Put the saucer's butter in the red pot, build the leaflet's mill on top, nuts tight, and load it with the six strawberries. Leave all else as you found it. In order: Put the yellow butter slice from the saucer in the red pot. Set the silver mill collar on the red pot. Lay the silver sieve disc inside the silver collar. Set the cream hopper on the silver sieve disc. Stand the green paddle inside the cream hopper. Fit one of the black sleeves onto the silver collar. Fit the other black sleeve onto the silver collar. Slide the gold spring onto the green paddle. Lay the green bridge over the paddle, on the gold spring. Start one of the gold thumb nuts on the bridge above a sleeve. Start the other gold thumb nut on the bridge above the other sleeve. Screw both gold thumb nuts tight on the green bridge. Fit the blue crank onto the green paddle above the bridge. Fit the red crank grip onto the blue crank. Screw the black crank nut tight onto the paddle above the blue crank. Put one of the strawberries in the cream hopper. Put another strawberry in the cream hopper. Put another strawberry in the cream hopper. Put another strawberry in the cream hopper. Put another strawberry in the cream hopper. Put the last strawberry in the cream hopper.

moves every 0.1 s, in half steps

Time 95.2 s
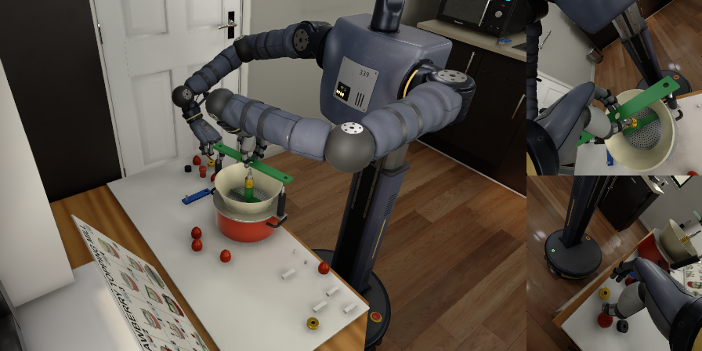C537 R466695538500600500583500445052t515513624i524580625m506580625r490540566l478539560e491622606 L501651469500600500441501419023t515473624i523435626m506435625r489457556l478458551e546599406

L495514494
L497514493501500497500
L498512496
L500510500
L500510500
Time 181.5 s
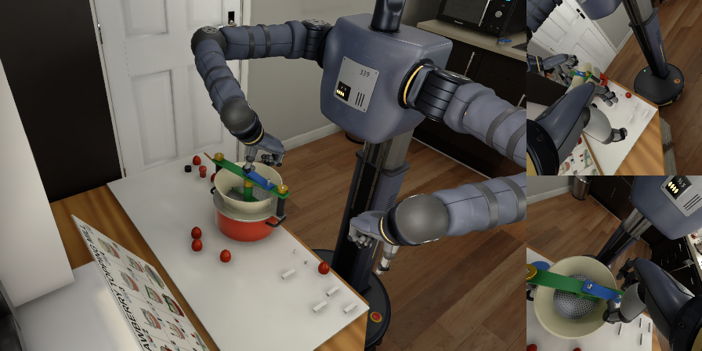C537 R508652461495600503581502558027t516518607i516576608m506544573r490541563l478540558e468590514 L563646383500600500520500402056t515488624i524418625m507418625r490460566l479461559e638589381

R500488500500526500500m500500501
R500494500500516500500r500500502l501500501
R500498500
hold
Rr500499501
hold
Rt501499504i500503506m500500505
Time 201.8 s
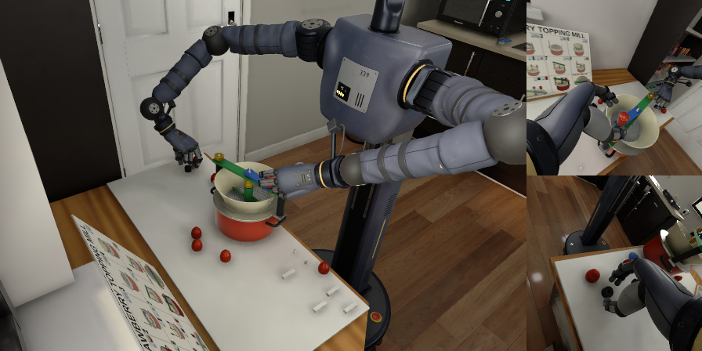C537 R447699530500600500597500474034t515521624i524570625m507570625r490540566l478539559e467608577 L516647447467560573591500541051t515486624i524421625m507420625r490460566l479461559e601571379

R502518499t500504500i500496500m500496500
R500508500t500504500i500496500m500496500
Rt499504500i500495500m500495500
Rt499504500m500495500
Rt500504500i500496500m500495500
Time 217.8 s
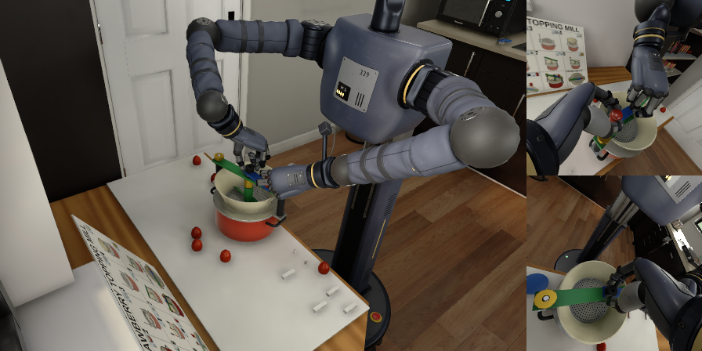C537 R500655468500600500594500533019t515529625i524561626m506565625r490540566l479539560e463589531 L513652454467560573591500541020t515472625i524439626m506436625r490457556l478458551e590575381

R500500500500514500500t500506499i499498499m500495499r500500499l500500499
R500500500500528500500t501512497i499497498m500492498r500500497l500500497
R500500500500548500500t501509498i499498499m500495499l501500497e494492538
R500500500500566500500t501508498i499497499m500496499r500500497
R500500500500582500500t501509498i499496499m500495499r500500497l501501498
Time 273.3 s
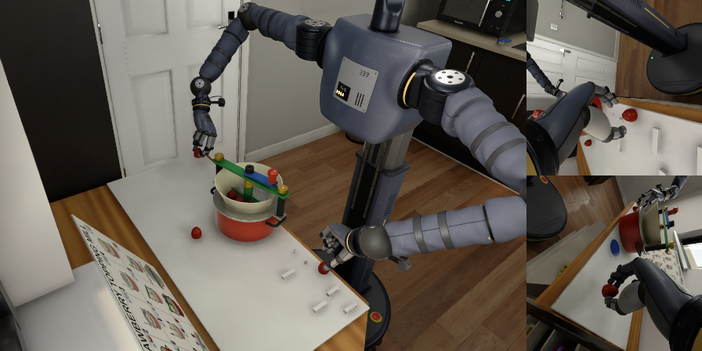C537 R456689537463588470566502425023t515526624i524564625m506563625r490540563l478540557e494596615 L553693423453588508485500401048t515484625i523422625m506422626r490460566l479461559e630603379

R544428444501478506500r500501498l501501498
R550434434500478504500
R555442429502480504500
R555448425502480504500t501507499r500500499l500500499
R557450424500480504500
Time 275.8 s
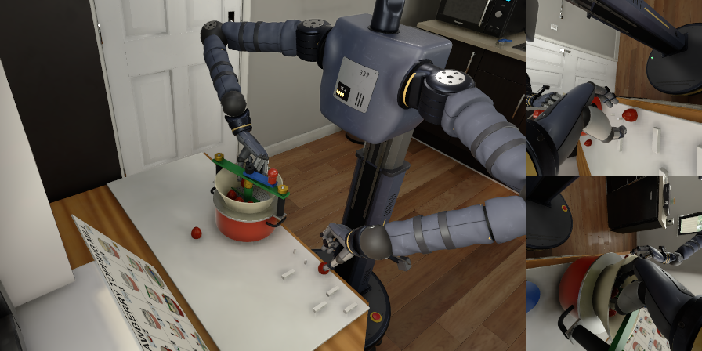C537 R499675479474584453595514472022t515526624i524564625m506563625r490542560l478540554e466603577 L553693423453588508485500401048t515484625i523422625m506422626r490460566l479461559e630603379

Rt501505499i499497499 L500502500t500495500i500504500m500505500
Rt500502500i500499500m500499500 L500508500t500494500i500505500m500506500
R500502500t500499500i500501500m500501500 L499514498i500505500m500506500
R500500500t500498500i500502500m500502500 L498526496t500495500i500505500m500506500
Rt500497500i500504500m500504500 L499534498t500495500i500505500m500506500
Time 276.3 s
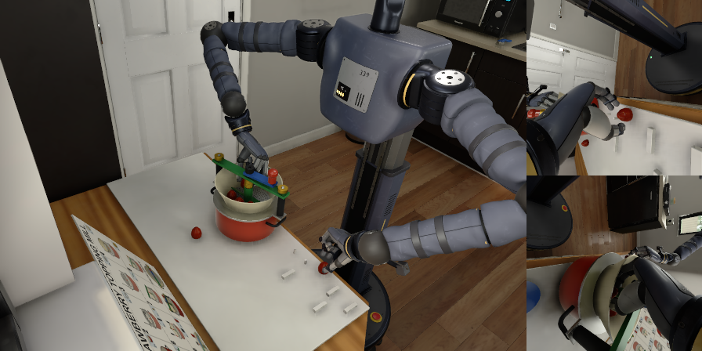C537 R499675479474584453595514472026t515524625i524566626m506564625r490542560l478540554e466604577 L553697423454588508485501401034t515478625i523429625m506430626r490460566l479461559e628605379

R500496500t500496500i500504500m500505500 L500530500t500495500i500505500m500506500
R500492500t500494500i500508500m500509500r500500502l500500502 L500520500t500495500i500505500m500506500
R501482502t500496500i500506500r500500503l500500503 L500508500t499495500i500505500m500506500
R502470504t500498500m500505500r500501503 L500502500t499497500i500502500m500506500
R504448505r500500502 Lt500496499m500502499
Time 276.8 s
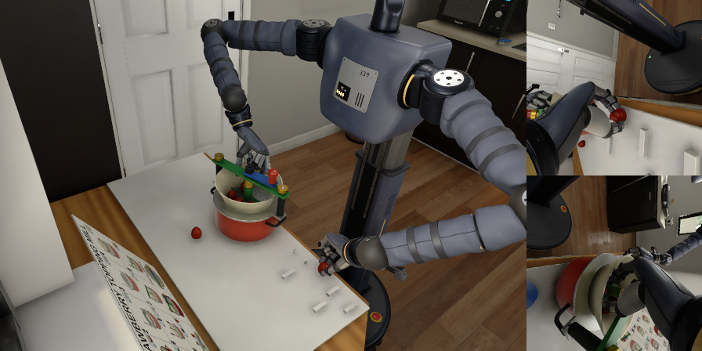C537 R499670480474584453595514472040t515519625i524574626m506574625r490542562l478540557e466602578 L553701423453588508485500401024t514474625i523434626m506437626r490460566l479461559e627607379

R505428506r500500502l500500502 Lt501492498i500502499m500502498r500499498l500500498
R504424505502502499500 Lr500500497
R500430500503504496500r500500502 L500498500t501495499l500500497
R488438488506508493500r500499501 L500490500r500500497
R473446475509514491500r500499501l501499501 L500474500498498501500l500499498
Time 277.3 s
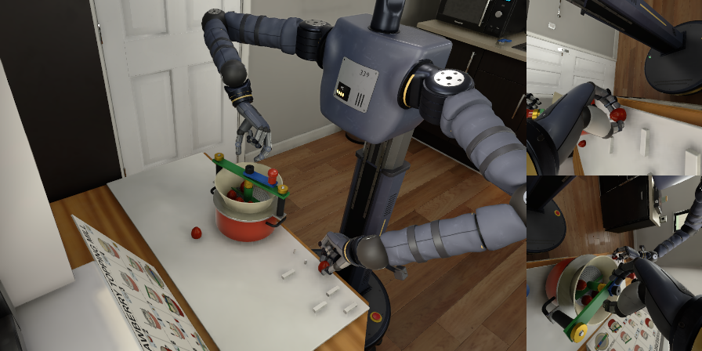C537 R498651479475587457594512468040t515519625i524574626m506574625r490541565l478540558e467595580 L553699423453588507485500401023t515473625i524434625m506436625r490460562l479461556e627607379

R453468458510518489500r500499501 L498450501498494501500
R437490446509518487500e480488448 L499428503498490501500r500499499
R425514436511520486500e479496437 L495412504498488501500
R421530431511520486500e481508432 L491400509496486502500
R422544433509518487500 L484396512496484502500
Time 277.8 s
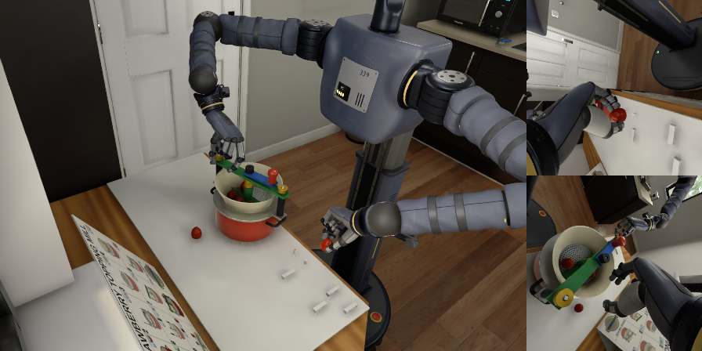C537 R480653463480594471588504453040t515519625i524574626m506574625r490541566l478539559e462594566 L551677424452588500496497400023t515473625i524434625m506436625r490459561l479460555e637598380

R425552436510518489500 L477398517496484502500t501494498r500499499l500500499
R433566443508518489500 L467404524498482501500e499472498
R441580451507514492500 L459410531498482501500r500499498e477472493
R454594464504510494500 L444422540496484502500t501494499i499503499m500503499l500500499e448470483
R468602475503508496500e508556456 L432436548496484502500e417466480
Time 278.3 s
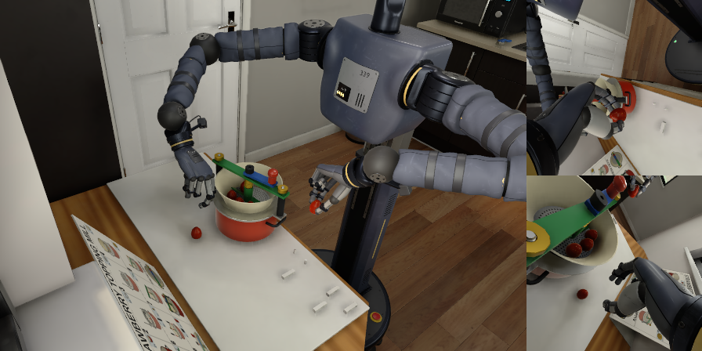C537 R465674450486597480581500442040t515519625i524574626m506574625r490541566l478539559e461605547 L540653432451587489511494401023t516473624i523434625m507436625r490458559l478460554e634591379

R486600489e510550471 L427446555497484499500e396460481
R500590500e512544483 L427452561498484501500e385454491
R508570507500500500500e509536491 L433456569498484501500
R508540507 L441454577498484501500
R504518505 L448454582498484501500
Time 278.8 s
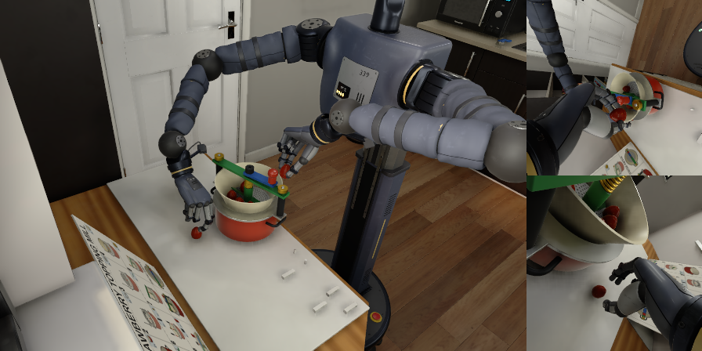C537 R465692450486597481581500441040t515519625i524574626m506574625r490541566l478539559e464615543 L522640449454586480525491404023t516473624i523434625m507436625r490458559l478460554e603578377

L455458583496484502500
L465470576496486502500
L476488567498486501500
L481518553498484501500
L485548543498482501500
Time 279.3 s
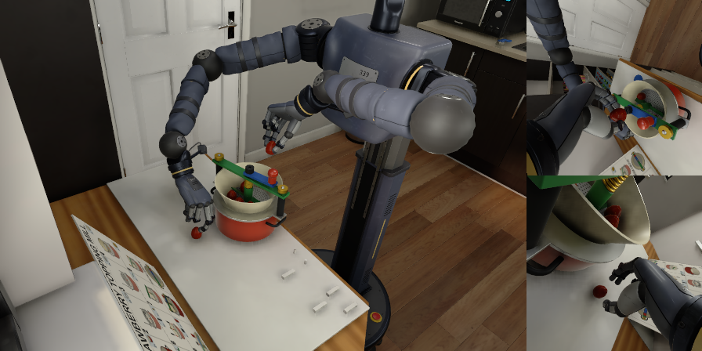C537 R465692450486597481581500441040t515519625i524574626m506574625r490541566l478539559e464616543 L513638467457585471539488409023t516473624i523434625m507436625r490458559l478460554e575573387

L489576532498482501500
L492592521496484502500e438574527
L496590511496486502500e457572521
L498578505498490501500
L500566500500494500500
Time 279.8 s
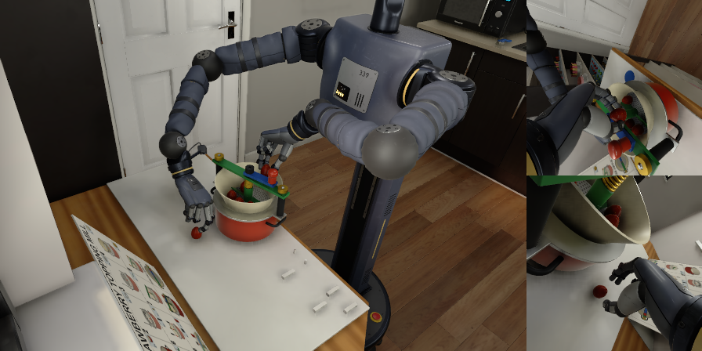C537 R465692450486597480581500441040t515519625i524574626m506574625r490541566l478539559e464616543 L512660471461585463550486415023t516473624i523434625m507436625r490458559l478460554e560591393

L498558496
L497556495
L496554495
L497544495
L498532496
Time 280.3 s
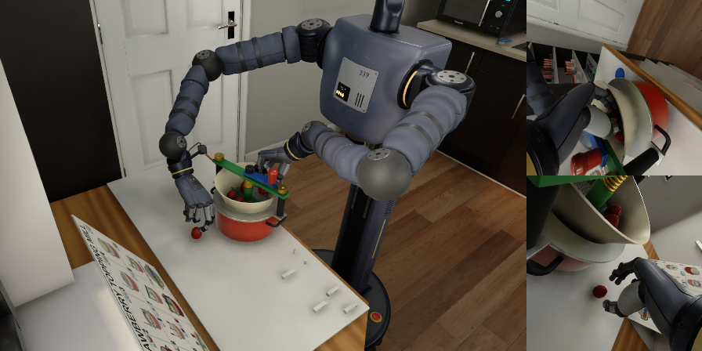C537 R465692450486597481581500441040t515519625i524574626m506574625r490541566l478539559e464616543 L511674470461585463551486415023t516473624i523434625m507436625r490458559l478460554e561604393

L499518498
hold
hold
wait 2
R503506501m500501500 Lt499494499i500503500
R501516502
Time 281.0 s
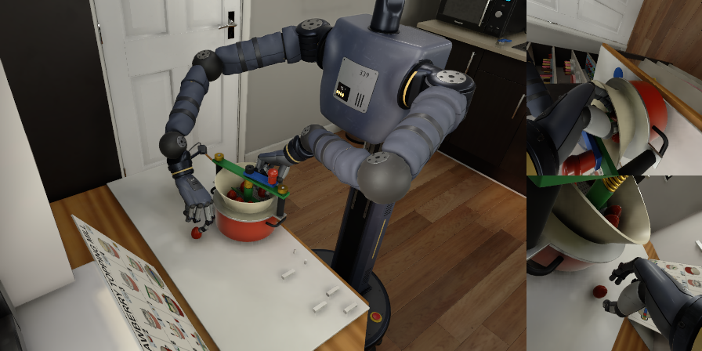C537 R465693450486597481581500441040t515519625i524574626m506574625r490541566l478539559e464616543 L511675470461585463550486415023t516473624i523434625m507436625r490458559l478460554e561605393

R501528502
R501532502
R501528502
R500516500
R500506500
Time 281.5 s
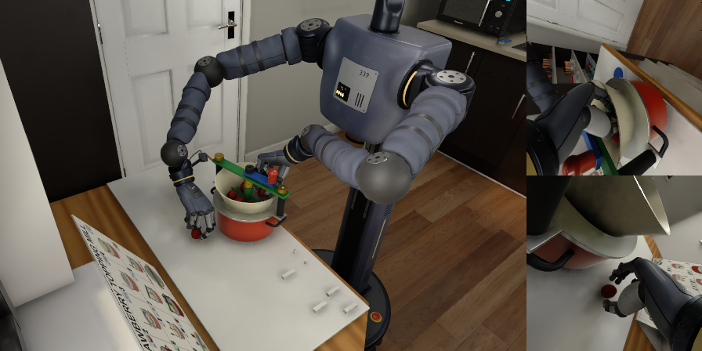C537 R465700451486597481581500441040t515519625i524574626m506575625r490541566l478539559e465620542 L511675470461585463550486415023t515473625i524434626m507436625r490458559l478460554e561605393

hold
hold
R500502500t500506500i500494500m500495500 Lt501497499i500501499m500501499
R500504500 L500502500t501500500i500501500m500501500
Rt500506500i500494500m500495500 Lt500502500i500498500m500499500
Rt500505500i500494500m500494500 L500498500t500503500i500497500m500497500
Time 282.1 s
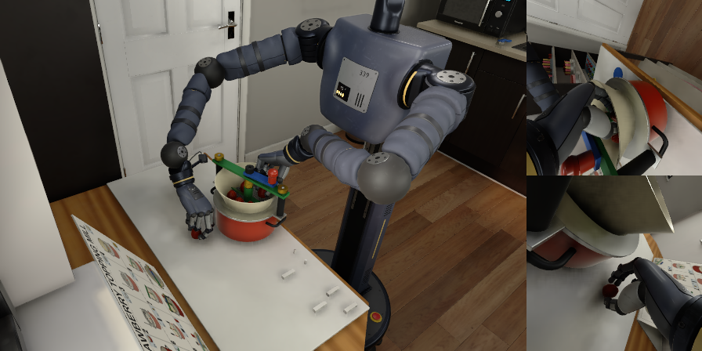C537 R465701451486597481581500441029t515525625i524568626m506570626r490541566l478539559e466621542 L511676470461585463550486415025t515474625i524433626m507435625r490458559l478460554e561606393

Rt500505500i500494500m500495500 L500496500t499504500i500496500m500495500
Rt500505500i500494500m500494500 L501492502t500507500i500492500m500491500r500501502l500500501
Rt500500499i500499500m500494500 L503484501t500507500i500493500m500491500r500500502l500501503e496480500
Rt500503499i499497499m500499499 L504472503r500500502l501501504e496474497
Rt501508498i499495498m500498498 L504452505r500500502l501501504e496464500
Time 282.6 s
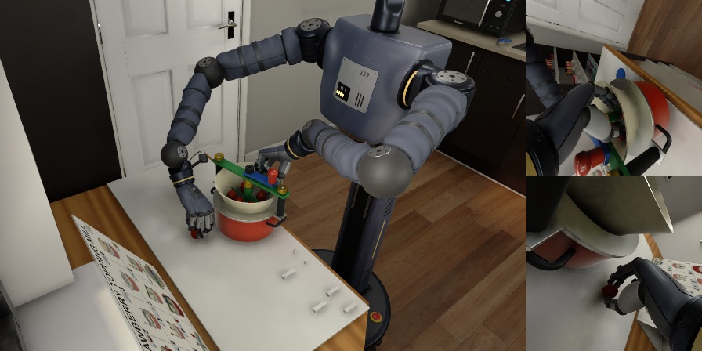C537 R465700451486597481581500441023t515526625i524564626m506564626r490541566l478539559e466621542 L511671470461585463550486415043t515482625i524424625m507424625r490458561l479461557e561602393

R500498500m500499499r500500497l500500498 L505432506e496450500
R500490500e498498501 L503424505r499500502l500500502e497440499
R499480498t501507499r500500497l501500497e495486503 L504426503501500497500r499500502e501436497
R494466496i499496499r500501497l501501498e492476502 L504418498505498496500e513428494
R490450494 L503404492506498495500r500500502
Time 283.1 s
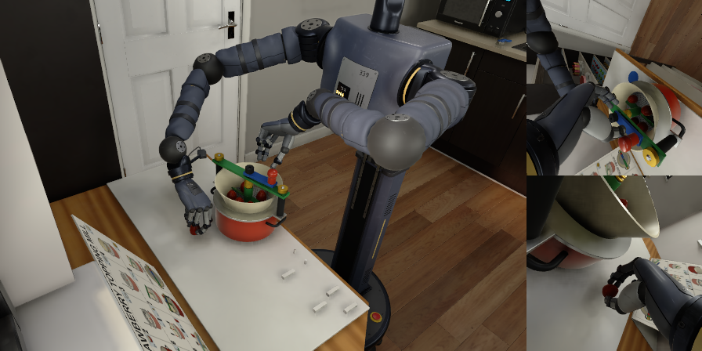C537 R464695450486597480581500441022t515527625i524564626m506565626r490541562l479540556e465618542 L512649471463586465551487415044t515483625i524424625m507424625r490459564l478461560e561586392

R496428495 L505398487507498492500
R503408501 L508398480507496492500r500501501
R512398507498498501500e486442527 L514400473507496492500r500501501
R520398515496496502500m500498499r500500499l500500499e489442536 L517404465508496489500
R533402522494494501500e493448545 L521408455508496489500
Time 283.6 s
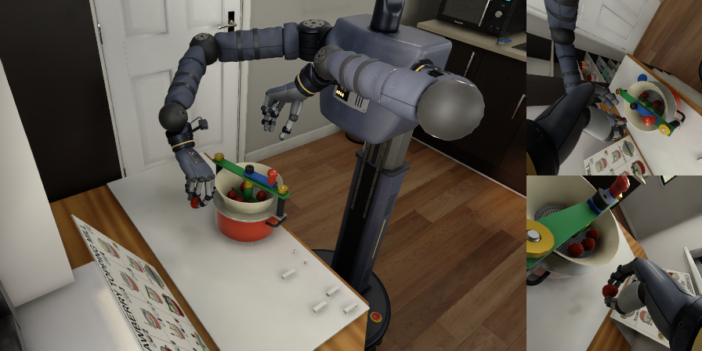C537 R467670452485596478582499442022t515527625i524564626m506564625r490541561l479540555e461605548 L516622464471591471552490415044t515483625i524424625m507424625r490460566l478461560e576567388

R542408529494494501500t500508498m500497499l500500499 L525414446509498491500
R551414533494492501500r500500499l500500499 L532424436509498491500
R558420539491490500500 L536434427507496492500
R565428544489488501500e507470561 L537442420507496492500
R570436549489488501500 L538448418506498490500
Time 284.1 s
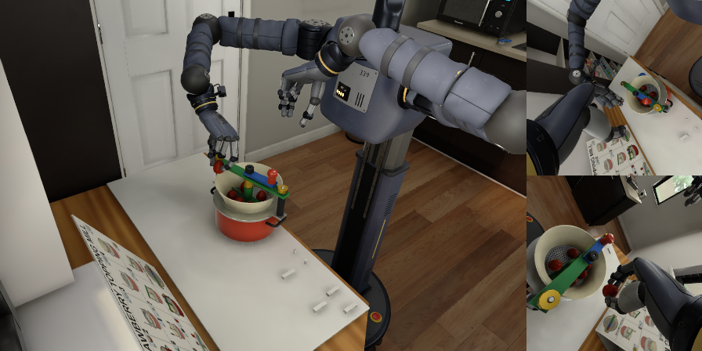C537 R482647462486594468587496450022t514527625i524564626m507565625r490541560l478540554e462595563 L525603445477595477554493416044t515483625i524424625m507424625r490460566l478461560e600567381

R574444549487486502500 L540452417506498490500
R575456551486486502500 L542458416506496490500
R570478549486486502500 L541470414508496489500e567520497
R563500543487484500500 L539488415510496489500e564524499
R552530535487484500500 L534514422510496489500
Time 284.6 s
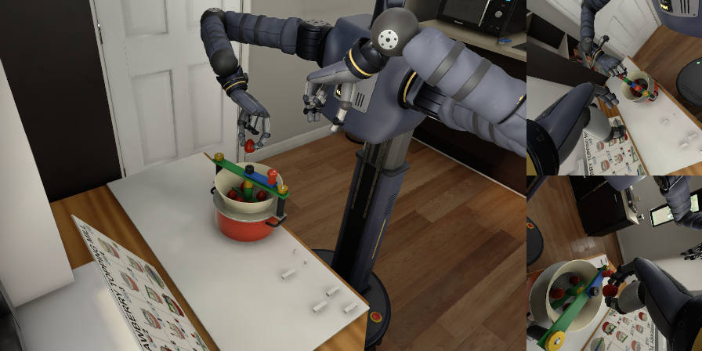C537 R501641474490588455593492463022t514527625i524564626m507565625r490541560l478540554e466594578 L537595423485598485555496417044t515483625i524424625m507424625r490460566l478461560e620574379

R537556527487486500500e513522527 L527540432510496489500
R522578518489488501500 L523566445512496488500
R511586510491490500500 L517586456512496488500
R504578505t502507498r500501499 L512598470510496489500
R501566502498498501500 L508600480509496491500e523528502
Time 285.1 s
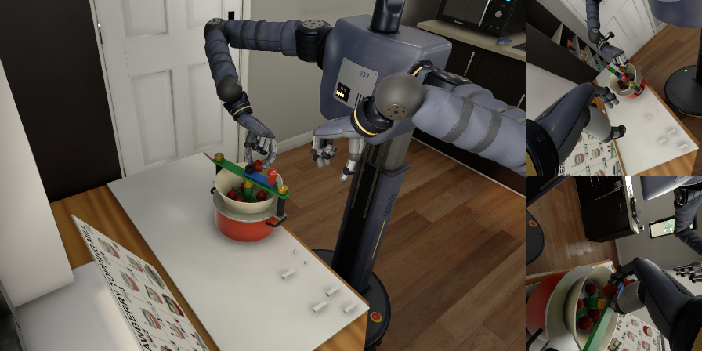C537 R506661478493584447595490472022t515527624i524564626m507564625r490542559l478540554e468603582 L542616411496600496558499419044t515483625i524424625m507424625r490460566l478461560e630585379

R499558498 L506594488507496492500e519520502
R499554498 L504584494506498495500
R500544500 L501562497
R497532499 L500536500502498499500
R500516500 L500516500
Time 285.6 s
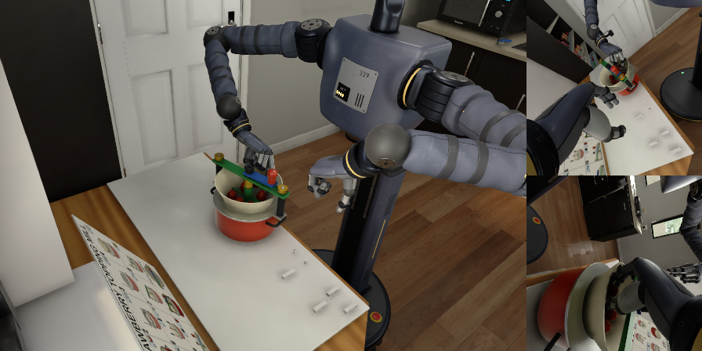C537 R506673477493584447595490472022t515527624i524564626m507564625r490542559l478540554e468608580 L543633410500600500560500420044t515483625i524424625m507424625r490460566l478461560e633590379

R501504502
hold
hold
hold
R500502500t500505499i500497499m500498499
Rt500502500i500499500m500499500
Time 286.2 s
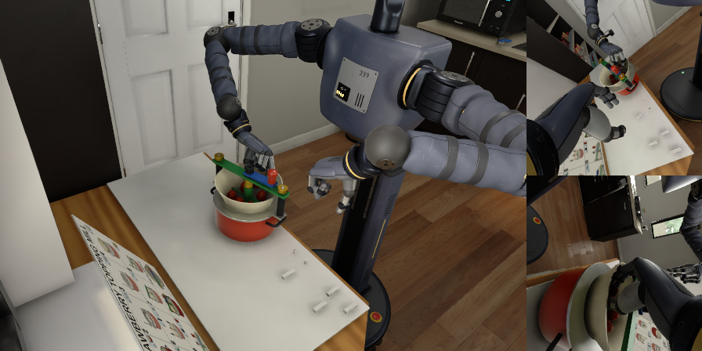C537 R506673477493584447595490472022t515527624i524564626m507564625r490542559l478540554e468609580 L543633409500600500560500420044t515483625i524424625m507424625r490460566l478461560e633590379

Rt500499500i500501500m500501500
R500498500t500498500i500502500m500502500
R500496500t500497500i500504500m500504500
R500492500t500497500i500504500m500504500
R500484500t500498500i500504500m500504500r500500502l500500502
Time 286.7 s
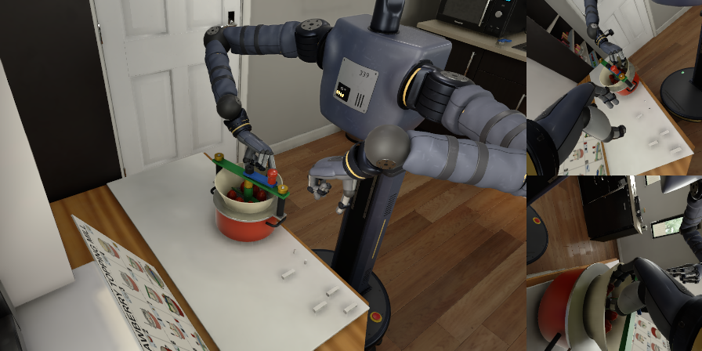C537 R506672477493584447595490472030t515523624i524569626m507569626r490542559l478540554e468609580 L543633409500600500560500420044t515483625i524424625m507424625r490460566l478461560e633590379

R500472500
R501452502l500500503
R502434504r500500502e501468511
R498438505504504498500e500464509
R494450510507508497500r500500502l500500502
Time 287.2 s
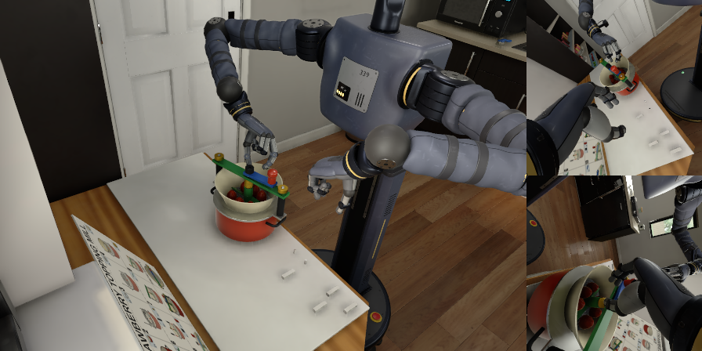C537 R505658478493585448595490470032t515523624i524571626m507570625r490542562l478540557e468602583 L543633409499600500560500420044t515483625i524424625m507424625r490460566l478461560e633590379

R481458529515512495500r500500502
R465462548521518492500
R457468563524522491500r500500502l501499501
R452472572526524490500r500499501
R449474573526524490500r500499501
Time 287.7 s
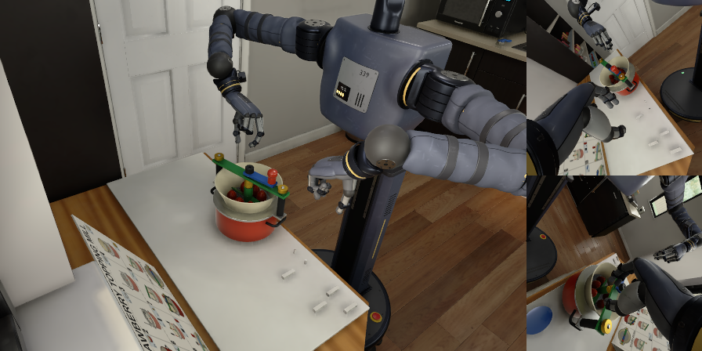C537 R495649494492595468587491451032t515523624i524571626m507570625r490541565l479539559e475596595 L543633410500600500560500420044t515483625i524424625m507424625r490460566l478461560e633590379

R446474572528524489500r500499501
R445474571528524489500 L500500500
R448476571526524490500r500499501
R450476568524522491500
R456478561523520491500
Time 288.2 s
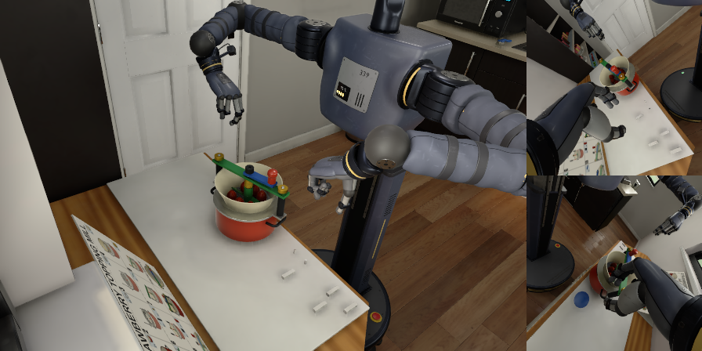C537 R481642514497600493573497432032t515523624i524571626m507570625r490540566l479539559e484593606 L543633410499600500560500420044t515483625i524424625m507424625r490460566l478461560e633590379

R467484542517514494500
R479492526511508495500
R490496511505504497500
hold
hold
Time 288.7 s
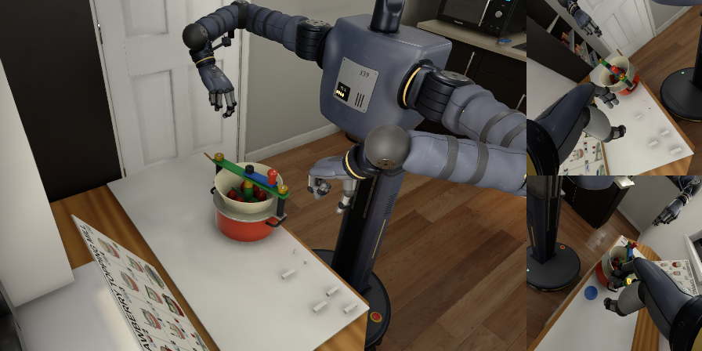C537 R477641519500600500569500427032t515523624i524571626m507570625r490540566l479539559e486593608 L543633410500600500560500420044t515483625i524424625m507424625r490460566l478461560e633590379

hold
hold
hold
hold
hold
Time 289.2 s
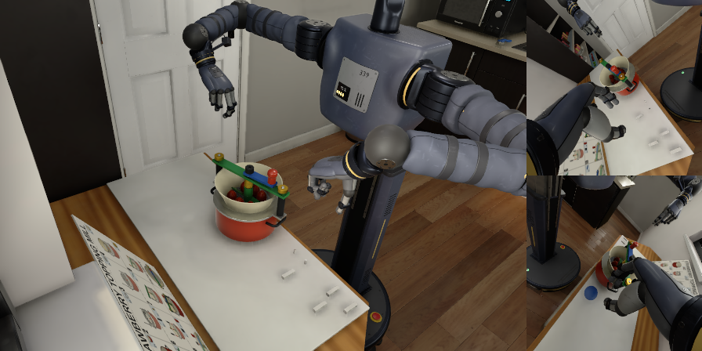C537 R477641519500600500569500428032t515523624i524571626m507570625r490540566l479539559e486593608 L543633410500600500560500420044t515483625i524424625m507424625r490460566l478461560e633590379

hold
hold
hold
hold
hold
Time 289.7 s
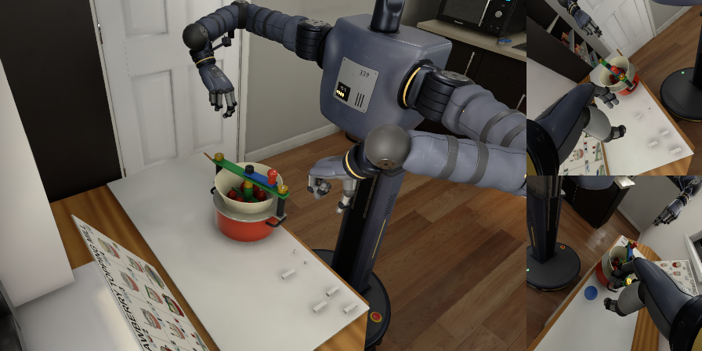C537 R477641519500600500569500428032t515523624i524571626m507570625r490540566l479539559e486593608 L543633410500600500560500420044t515483625i524424625m507424625r490460566l478461560e633590379

done
